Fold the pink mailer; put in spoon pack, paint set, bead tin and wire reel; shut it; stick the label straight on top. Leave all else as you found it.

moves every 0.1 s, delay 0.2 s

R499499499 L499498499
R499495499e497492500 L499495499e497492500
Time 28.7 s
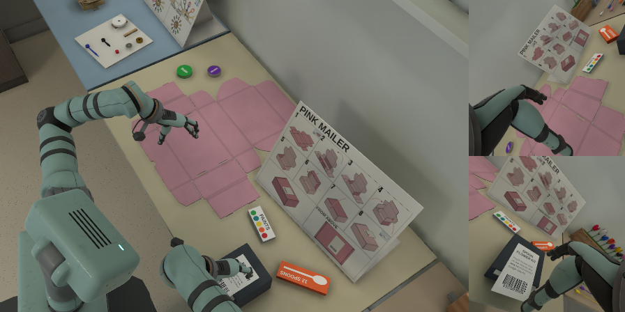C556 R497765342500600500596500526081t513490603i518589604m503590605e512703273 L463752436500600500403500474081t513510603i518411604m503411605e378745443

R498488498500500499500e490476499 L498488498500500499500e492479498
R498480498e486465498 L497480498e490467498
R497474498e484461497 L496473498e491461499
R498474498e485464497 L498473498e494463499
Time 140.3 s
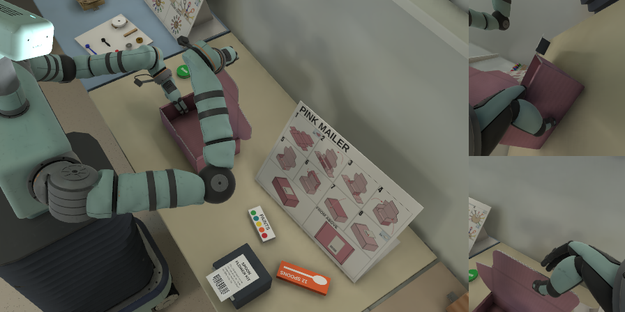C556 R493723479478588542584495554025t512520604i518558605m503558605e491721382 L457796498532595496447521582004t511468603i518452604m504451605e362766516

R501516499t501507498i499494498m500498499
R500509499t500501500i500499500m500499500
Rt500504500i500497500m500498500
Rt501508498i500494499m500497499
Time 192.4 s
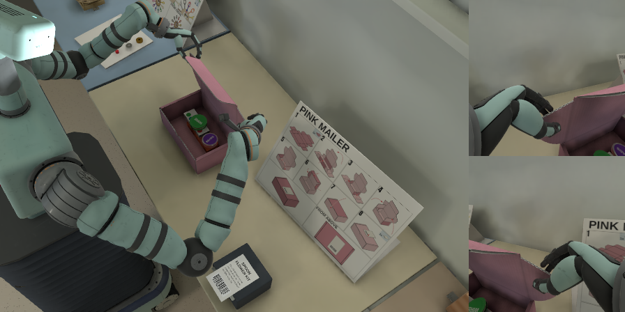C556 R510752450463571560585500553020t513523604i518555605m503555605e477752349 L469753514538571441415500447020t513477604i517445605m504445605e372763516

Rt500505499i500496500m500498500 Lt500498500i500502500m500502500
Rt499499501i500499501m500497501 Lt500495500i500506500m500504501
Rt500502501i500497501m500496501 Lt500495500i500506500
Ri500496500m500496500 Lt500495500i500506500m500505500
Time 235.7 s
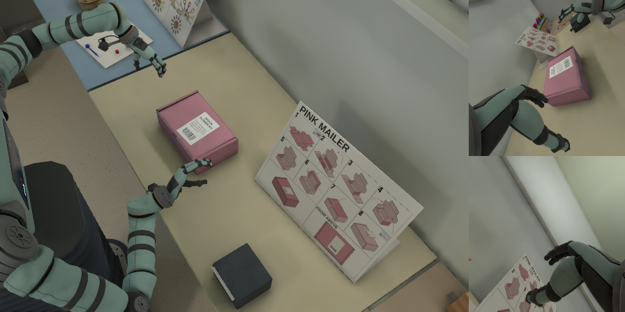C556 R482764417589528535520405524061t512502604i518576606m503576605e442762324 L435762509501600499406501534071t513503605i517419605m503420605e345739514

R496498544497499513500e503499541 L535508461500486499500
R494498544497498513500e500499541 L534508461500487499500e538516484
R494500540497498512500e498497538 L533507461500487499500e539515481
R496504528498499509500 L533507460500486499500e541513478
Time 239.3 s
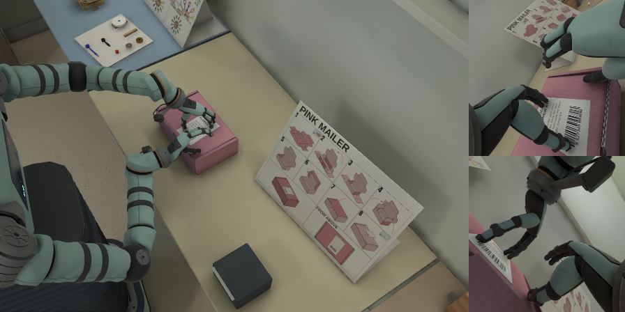C556 R478772447576555535546417531059t512505605i518576606m503576605e440763350 L474779468505600500400505499071t514503605i517419605m503419605e381752494

L499504500499504501500t498499500
Rt504487498 L500504500499503501500t498499500
Rt504486498 L500505501500502501500
Lt498498500m501501500
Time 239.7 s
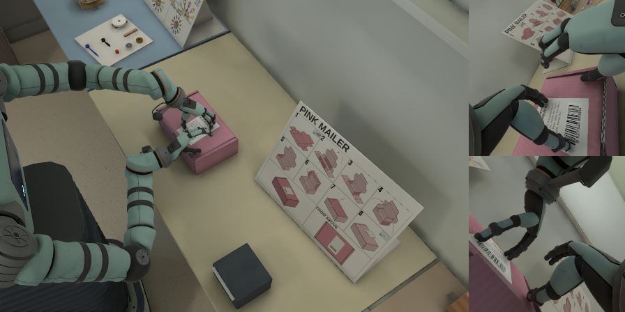C556 R478772447576555535546417532059t512504604i518576606m503576605e440763350 L473779468505600500400505504071t514503604i517419605m504419606e381751495

Rt505486498 L499505500500501502500t497498500
hold
Rt505487498
Rt505487498
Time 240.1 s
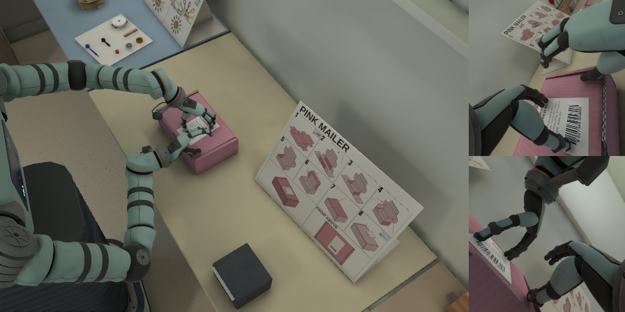C556 R479772447576555535546417531060t513504604i518576606m503576605e440763350 L474779468504600500400504505071t513503604i517419605m503419605e381751495

Rt505488497 L499504500t497500500i500498500m501499501
L499501498499498499500t496506499i500493500m502492501
L499497497499496497500t497509498i500493499m502489500
Rt507488498 L499494496500495497500t499509498i500495499m501489500
Rt507488498 L500492495500495497500t501506498m499496499
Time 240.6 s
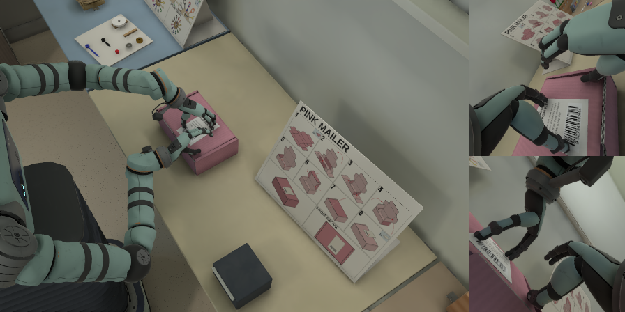C556 R479773448576555535546417532060t512504603i518576606m503576605e440763350 L474779467506600500400506501081t510507604i518412605m505413606e381752495

Rt506487498 L501495495500497497500t502501500m499501500
L501500496t502499501m499502500
Rt505486498 L501502497
R499503500 L500503498
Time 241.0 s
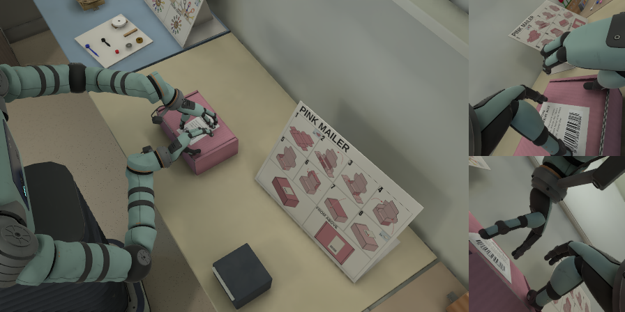C556 R479772447576555535546417532061t513503603i518576606m503576605e440763350 L474778465510599500401510496081t512511603i517415605m504410605e381753493

R499504500 L499504499
L499504500
L499503501
R500504501t506486497 L499502503t501500500
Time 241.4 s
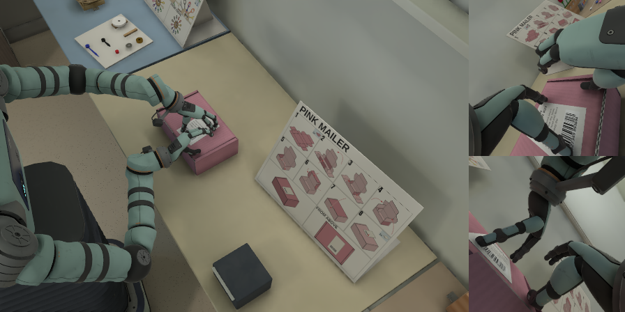C556 R479773447576555535546417532060t513504603i518576606m503576605e440763350 L474779465510599500401510496081t512511603i517415605m504410605e381754493

L498502504
L497502504
L497502504t499500500
L497502504
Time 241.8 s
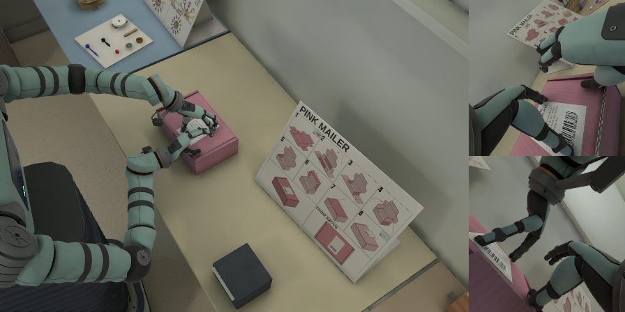C556 R479773447576555535546417532060t513504602i518576606m503576605e440763350 L474779466510600500401510496081t514510603i517415605m504410605e380754493

Rt506485498 L497502504
L497502504t497500500
Lt496500500
hold
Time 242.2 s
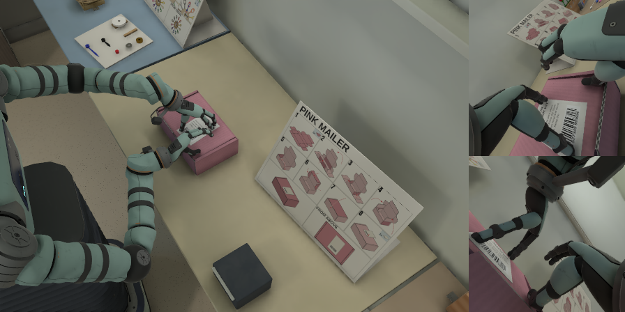C556 R479773447576555535546417532060t513504602i518576606m503576605e440763350 L473779467509600500401509496081t515510603i517415605m504410605e379754494

Lt495500500
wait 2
R500491500t506480497i500507500m500507500 L499492502
R500480497t505475496i500512499m500513500e506495497 L498482503t496499500
R501477481t502480495i500511498e509495482 L493475507500501500500t499500500
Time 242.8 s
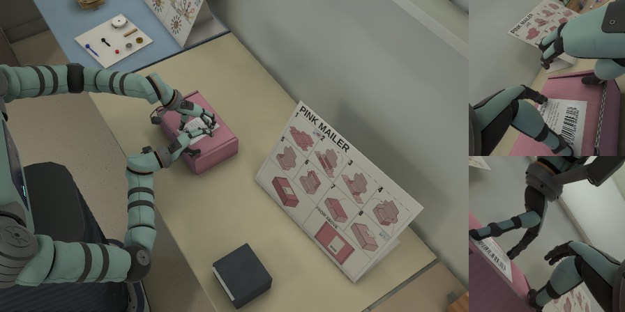C556 R479770447576556535546417532074t517493602i518580606m503579606e440763350 L473777468510600500401510496081t511511603i517415605m504410605e379753495

R502479462t497496500e508497465 L485473513500503501500t502500500
R503483451t495506503e507497455 L477479521501504501500
R504486448t496509505e505495452 L471488528501505501500
R505488449e503492451 L470492532500505502500
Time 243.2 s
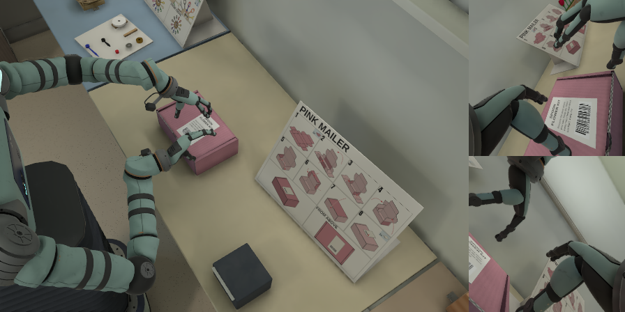C556 R480763434576555535546417532081t516483600i518586605m503589606e444762336 L467768474509600500400509500081t512510603i517414605m504410605e375748501

R504489454e501489455 L470493534500505503500
R503493471500501500500t499502501 L470493533500505503500
R501497489 L470492533500506502500
L470492533500506502500
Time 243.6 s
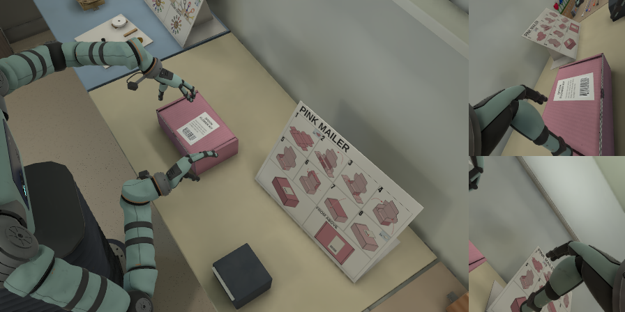C556 R482759416576555535546417531081t513489603i518586605m503589606e445758318 L454765488506600500400506508081t512510603i517414605m504410605e360743510

L469492533500505502500e470488510
L469492532500505502500e472489507
L472493529500505502500
L483495517
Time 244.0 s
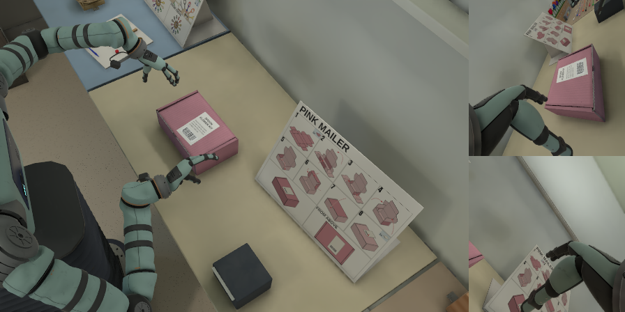C556 R482759415576555534546417531081t513490603i518586605m503589606e444758318 L438762505503600499402503518081t512510603i517414605m504410605e345737515

hold
L500499499501500501500
hold
hold
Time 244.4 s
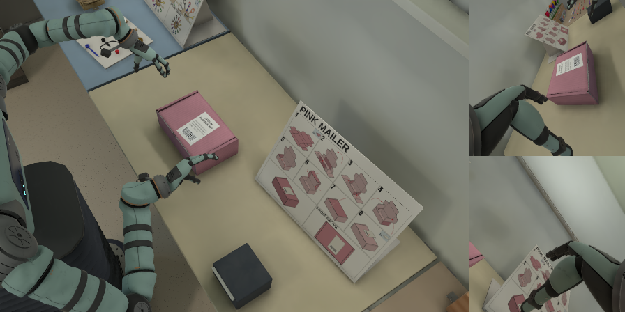C556 R482759415576555534546417531081t513490603i518586605m503589606e444758318 L436761508502600500402502519081t512510603i517414605m504410605e341735516

hold
hold
hold
hold
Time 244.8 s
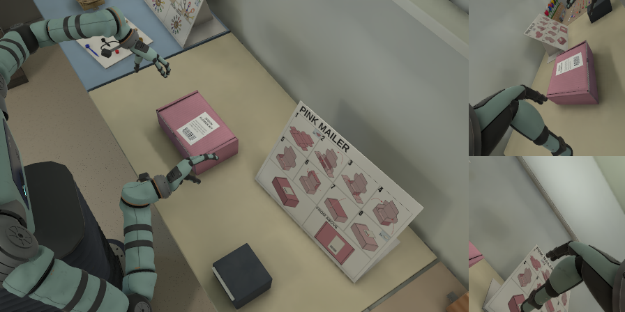C556 R482759415576555534546417531081t513490603i518586605m503589606e444758318 L436761508502600500402502519081t512510603i517414605m504410605e341735516

hold
L499498499
hold
hold
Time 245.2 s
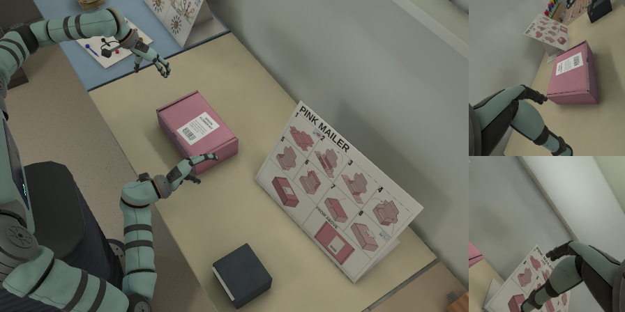C556 R482759415576555534546417531081t513490603i518586605m503589606e444758318 L436761508502600500402502519081t512510603i517413605m504410605e341735516

hold
hold
hold
hold
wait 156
done
